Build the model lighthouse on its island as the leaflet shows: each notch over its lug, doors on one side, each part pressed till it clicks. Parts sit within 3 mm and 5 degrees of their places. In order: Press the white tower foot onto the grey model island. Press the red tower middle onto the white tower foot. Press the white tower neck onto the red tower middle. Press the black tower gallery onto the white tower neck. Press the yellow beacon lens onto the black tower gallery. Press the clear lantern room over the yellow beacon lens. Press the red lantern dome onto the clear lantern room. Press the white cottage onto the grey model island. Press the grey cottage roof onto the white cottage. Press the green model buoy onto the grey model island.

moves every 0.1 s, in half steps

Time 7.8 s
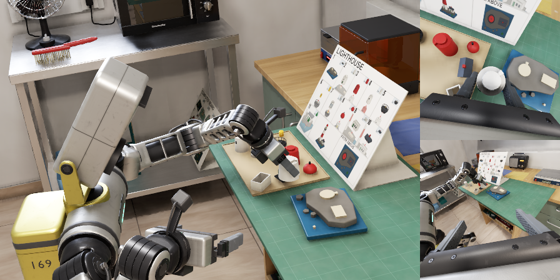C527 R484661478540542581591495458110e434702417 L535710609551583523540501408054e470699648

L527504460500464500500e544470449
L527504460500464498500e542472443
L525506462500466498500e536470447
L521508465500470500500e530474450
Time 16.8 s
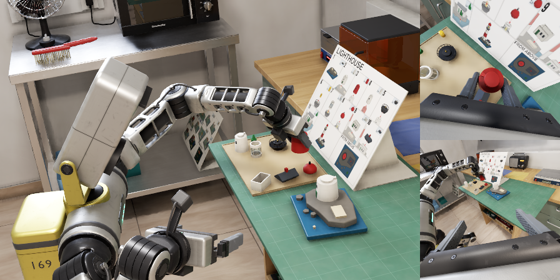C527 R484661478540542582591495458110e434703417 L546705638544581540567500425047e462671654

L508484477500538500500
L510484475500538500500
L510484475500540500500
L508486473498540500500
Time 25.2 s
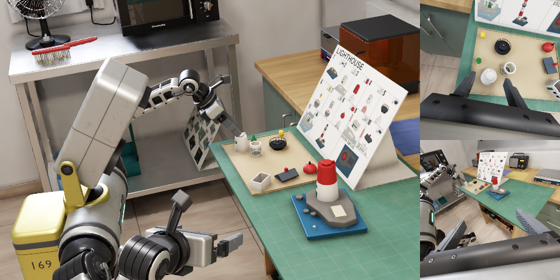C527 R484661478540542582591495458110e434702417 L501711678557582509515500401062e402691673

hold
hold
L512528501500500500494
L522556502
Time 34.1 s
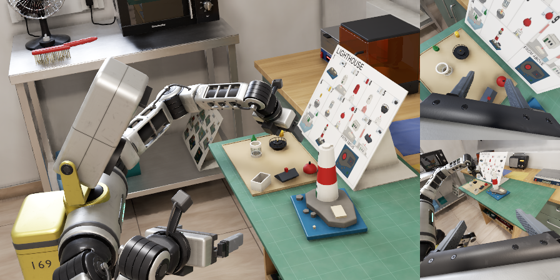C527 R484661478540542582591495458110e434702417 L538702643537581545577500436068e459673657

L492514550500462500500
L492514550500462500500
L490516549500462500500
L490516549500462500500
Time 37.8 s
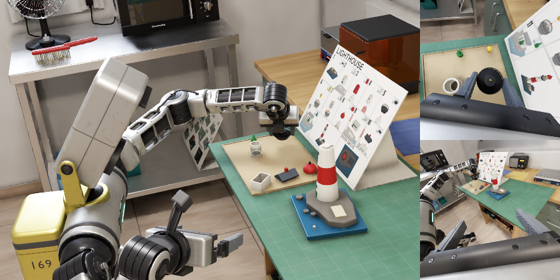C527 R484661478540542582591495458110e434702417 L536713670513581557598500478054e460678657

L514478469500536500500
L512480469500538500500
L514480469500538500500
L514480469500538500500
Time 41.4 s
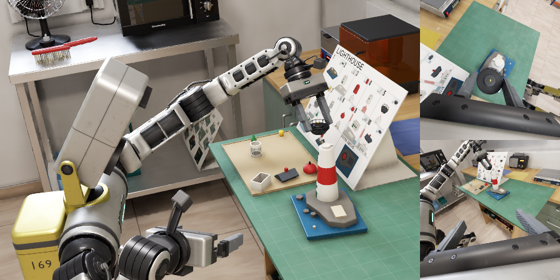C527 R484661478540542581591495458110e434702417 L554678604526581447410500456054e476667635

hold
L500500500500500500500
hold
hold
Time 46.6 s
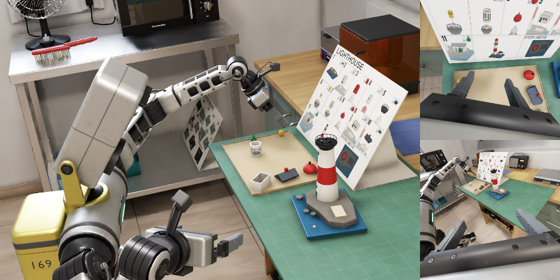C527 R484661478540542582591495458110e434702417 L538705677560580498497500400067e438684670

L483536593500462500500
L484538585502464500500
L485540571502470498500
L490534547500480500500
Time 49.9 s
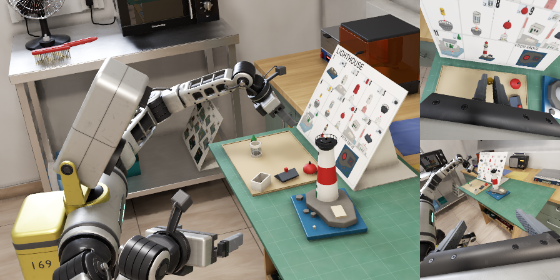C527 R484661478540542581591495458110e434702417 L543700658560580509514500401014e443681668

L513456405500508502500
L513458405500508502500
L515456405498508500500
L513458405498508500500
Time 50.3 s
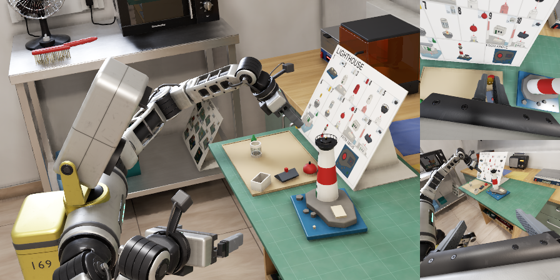C527 R484661478540542581591495458110e434702417 L546690637560580505508500400014e452676663

L513456405500508500500e541466465
L513456405500508500500e543464459
L513456405500506500500e542464455
L513458405500506500500
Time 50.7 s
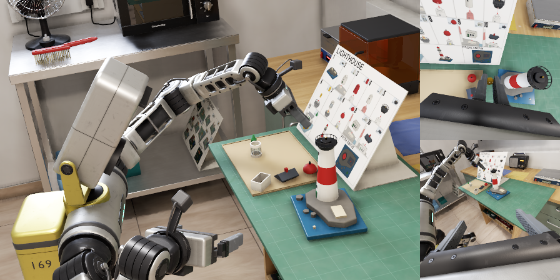C527 R484661478540542581591495458110e434702417 L549681617560580502503500400014e461669654

L513458405500508500500
L513462409500508500500
L510472427500506500500
L508484446
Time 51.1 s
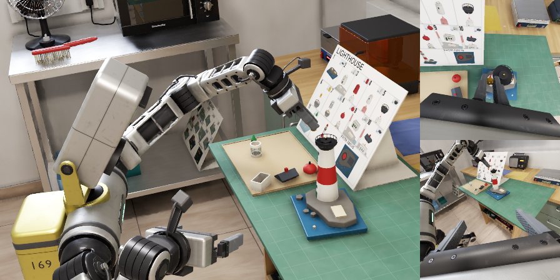C527 R484661478540542581591495458110e434702417 L551674599559580499498500400014e469663643

L504492470498502498500
L501496488
L500498498
hold
hold
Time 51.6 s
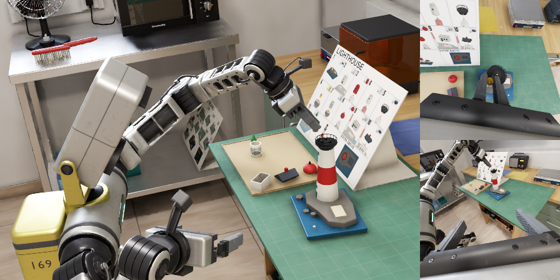C527 R484661478540542581591495458110e434702417 L551673596560580498498500400014e470662640

hold
L519504483
L534508471
L530510472
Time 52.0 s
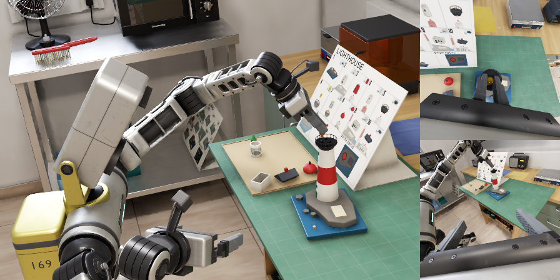C527 R484661478540542582591495458110e434702417 L556674592560580498498500400014e473662636

L515508487
L504508496500500500500
L502510500
L500512500
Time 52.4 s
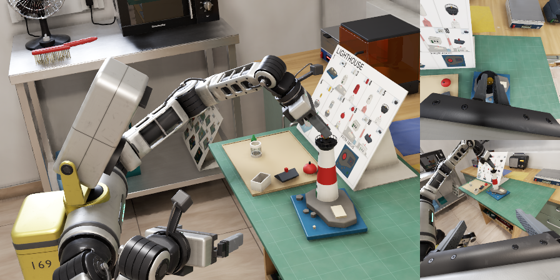C527 R484661478540542582591495458110e434702417 L557676591560580498498500400014e474662635

L500512502
L500508500
hold
hold
L500510500
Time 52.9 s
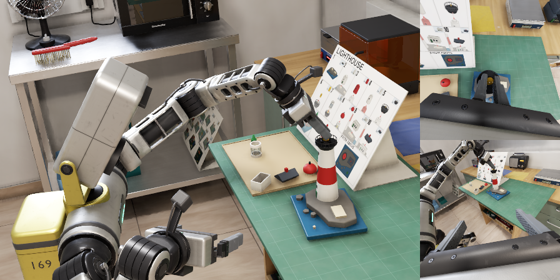C527 R484661478540542582591495458110e434702417 L557677591560580498498500400014e474663635

L500516500
L500524500
L500530500
L502530500
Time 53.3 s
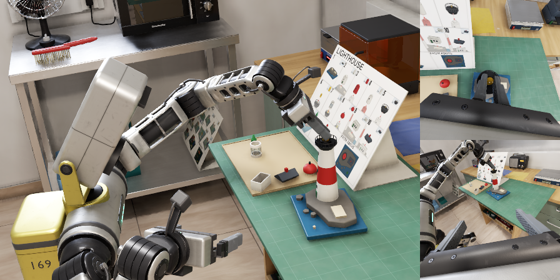C527 R484661478540542582591495458110e434702417 L557677591562578498498499400014e474664637

hold
hold
L500514500
L500500500
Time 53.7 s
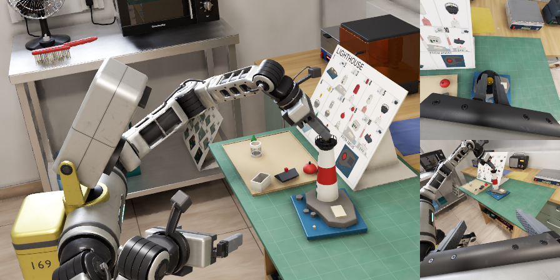C527 R484662478540542582591495458110e434703417 L557677591561579498498500400014e474663636

L500498500
hold
L500496500
hold
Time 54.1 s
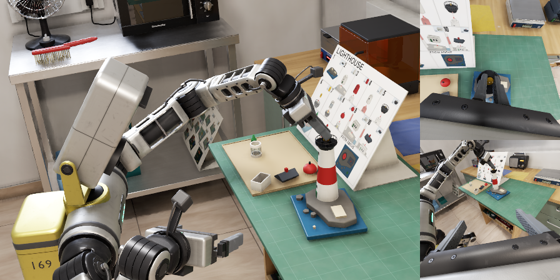C527 R484661478540542582591495458110e434702417 L557677591560580498498500400014e474663635

hold
L498496500500500500533
hold
hold
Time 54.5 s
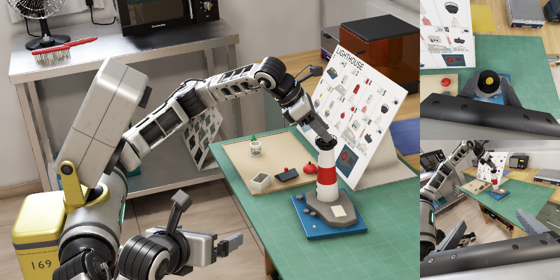C527 R484661478540542582591495458110e434702417 L557677591560580498498500400047e474663635

hold
L496500500
L471492506
L446486518500496500500
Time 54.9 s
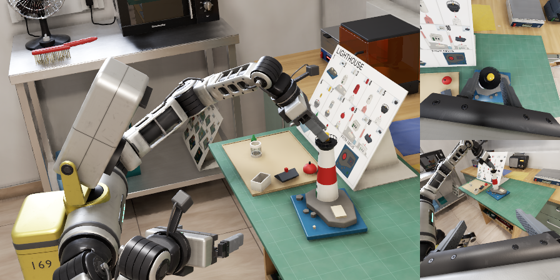C527 R484661478540542582591495458110e434702417 L553676592560580499498500400047e473662637

L434500545500488500500
L437522569500482502500
L445538586500480502500
L451544591500480502500e445524564
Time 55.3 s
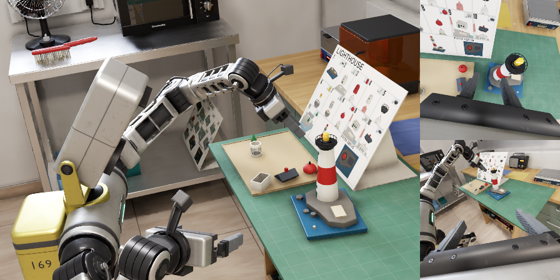C527 R484661478540542582591495458110e434702417 L540681608559580506511500401047e464666650

L457548591500478502500
L459548591500478502500
L459550591500480504500
L459548591500480502500
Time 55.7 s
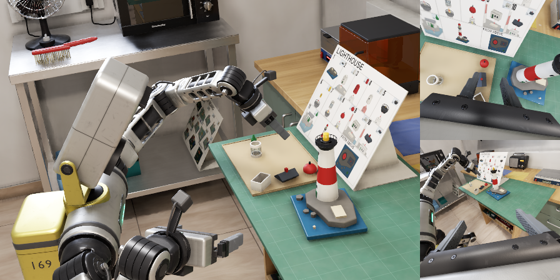C527 R484661478540542582591495458110e434702417 L531691627557581515526500404047e451672662

L459548591500478502500
L459548591500478502500
L459548591500478502500
L457546591500478502500
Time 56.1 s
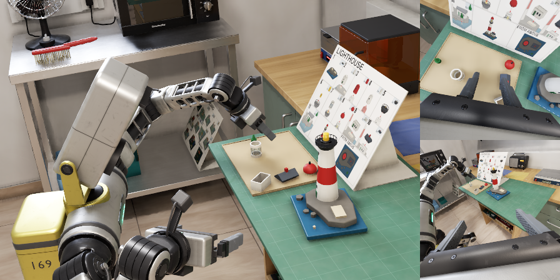C527 R484661478540542582591495458110e434702417 L522701647553581524542500409047e438680670

L457548589500480502500
L459550585500480502500
L468550572502482500500
L476546554500486500500
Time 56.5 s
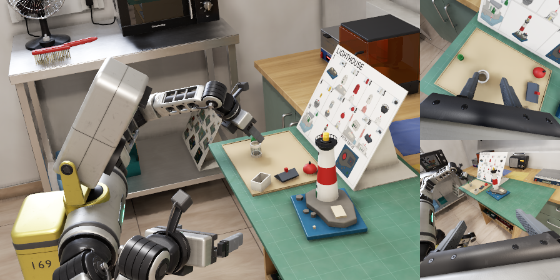C527 R484661478540542582591495458110e434702417 L515712664549582531554500416047e425686673

L486528529
L495510510
hold
hold
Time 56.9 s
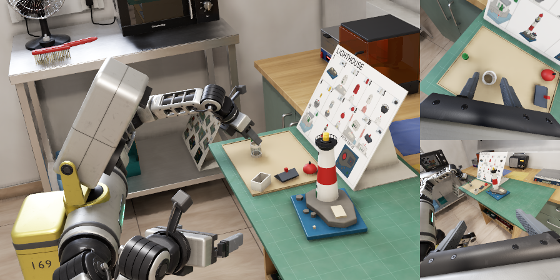C527 R484661478540542582591495458110e434702417 L514714666548582532555500417047e422687674

L508520505
L514538507
L512544505
L506534502
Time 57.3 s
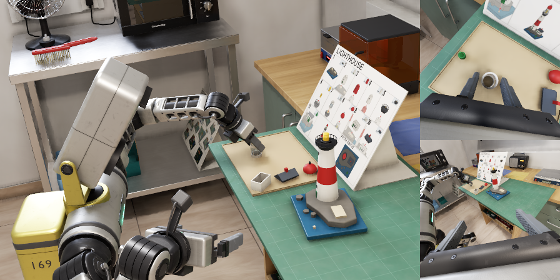C527 R484661478540542582591495458110e434702417 L516722667548582532555500417047e422688674

L502518502
hold
L500500500
hold
L500500500500500500460
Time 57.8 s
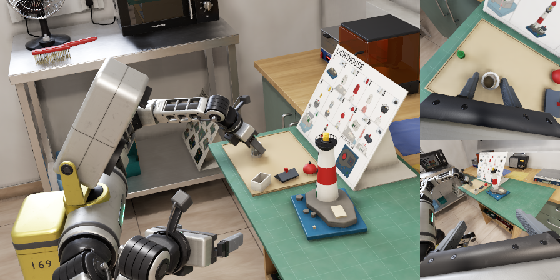C527 R484661478540542582591495458110e434702417 L516723668548582532555500417047e422688674

L500500500500500502460
L500500500500500502460
L500500500502500500490
L500494498500500498490
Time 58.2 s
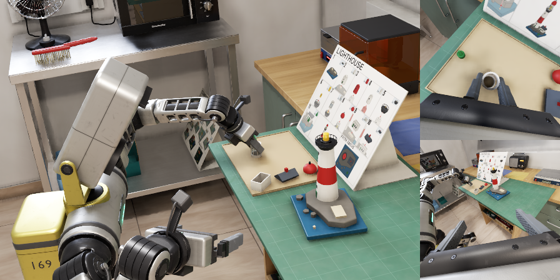C527 R484661478540542582591495458110e434702417 L516723667548582532555500417032e422688674

L505472492500502500490
L511444481500504500500
L523430456500512500500e539476491
L535428434500518500500
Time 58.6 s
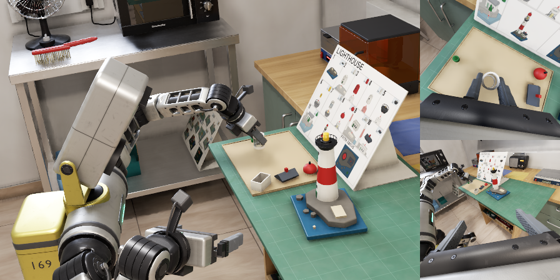C527 R484661478540542581591495458110e434702417 L519711661550582529550500413032e426685673

L542432421500520500500
L545440415500520500500
L547442413500522500500
L547442411500522500500
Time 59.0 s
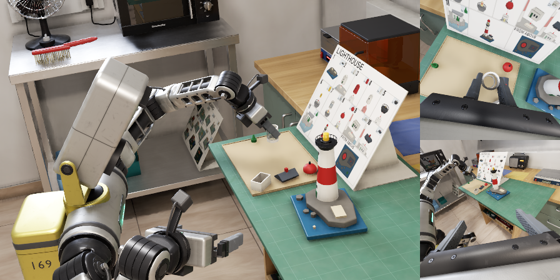C527 R484661478540542581591495458110e434702417 L529698642553582521536500407032e441679668

L545442413500520500500
L545442413500520498500
L545442413500522498500e558458454
L547442413500522500500
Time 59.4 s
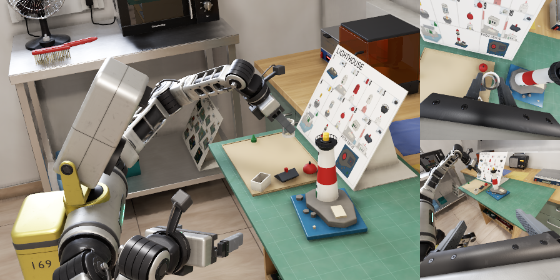C527 R484661478540542581591495458110e434702417 L538685624556582512521500402032e455671659

L547442413500520500500
L545444411498520498500
L545442413498522498500
L542446417500520498500
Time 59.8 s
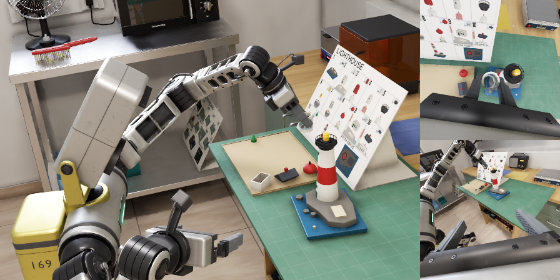C527 R484661478540542581591495458110e434702417 L547674607557582504507500400032e466663646

L535460430500516498500
L526474450500512498500
L514486473
L507494486500502500500
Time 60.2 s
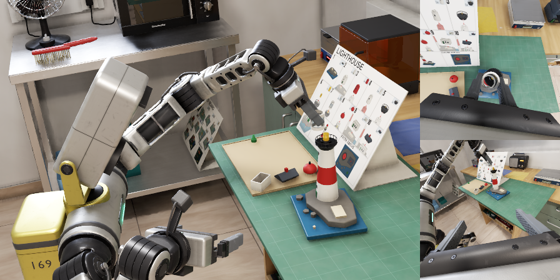C527 R484661478540542581591495458110e434702417 L553668595558582499498500400032e472658635

hold
hold
hold
hold
L513504489
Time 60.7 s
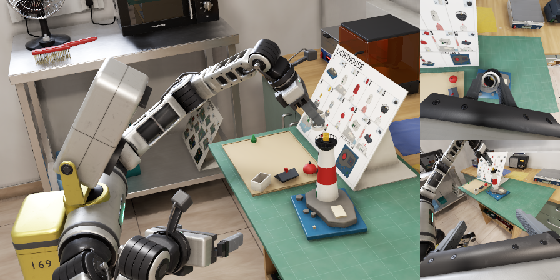C527 R484661478540542581591495458110e434702417 L553668595557582499498500400032e472658635

L524506480
L521516482
L511524491500500498500
L504526498
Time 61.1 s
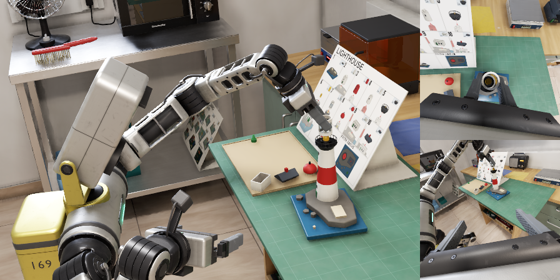C527 R484661478540542582591495458110e434702417 L557671591558582499498500400032e474659631

L502526500
L500520500
L500514500
L500512500
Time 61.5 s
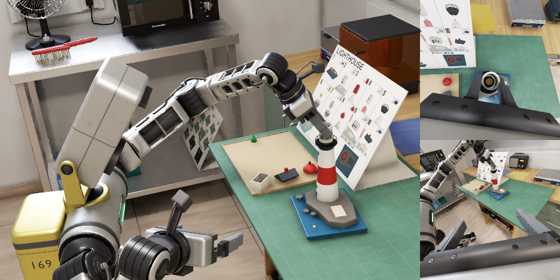C527 R484661478540542582591495458110e434702417 L557675591558581499498500400032e475662633

L500512500
hold
hold
hold
L500510500
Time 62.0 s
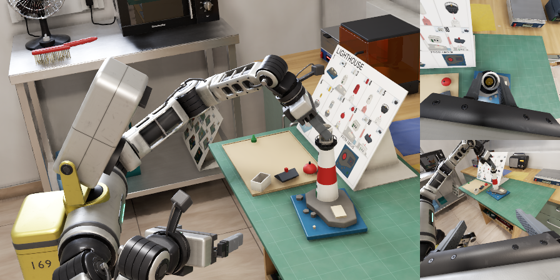C527 R484661478540542582591495458110e434702417 L557676591558581499498500400032e475662634

L500518500
L500524500
L500530500
hold
L502530500
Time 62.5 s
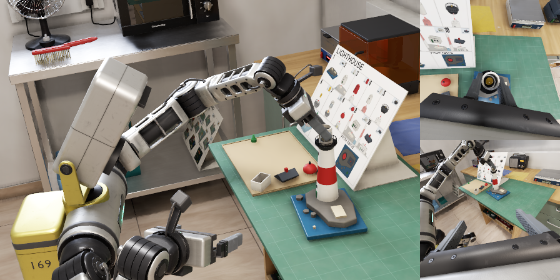C527 R484661478540542582591495458110e434702417 L557676591560580499498500400032e474663635

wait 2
L502514500
L502500500
L502496500
L500496500
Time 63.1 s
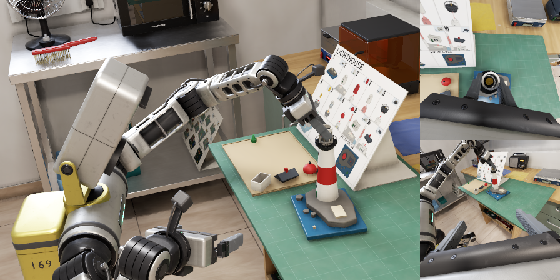C527 R484661478540542582591495458110e434702417 L557677592558582499498500400032e475662634

hold
hold
L500496500500500500519
hold
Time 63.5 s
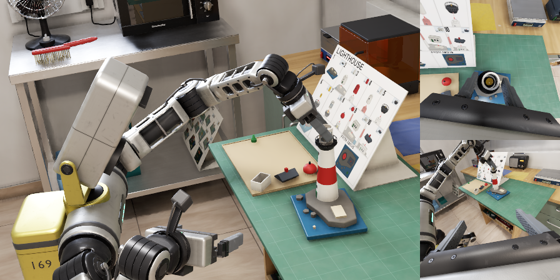C527 R484661478540542582591495458110e434702417 L557676592558582499498500400051e475662634

hold
hold
L496500500
L474488504
L449478512
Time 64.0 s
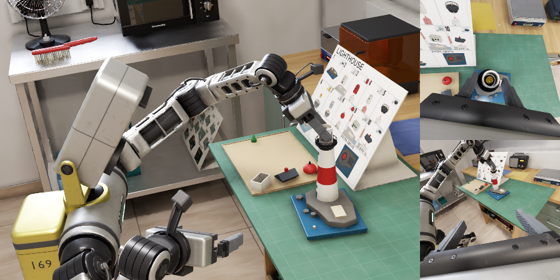C527 R484661478540542582591495458110e434702417 L555675592558582499498500400051e474661635

L435500531500494500500e462498555
L438534551500490500500
L451562564500488500500
L467574570500488500500
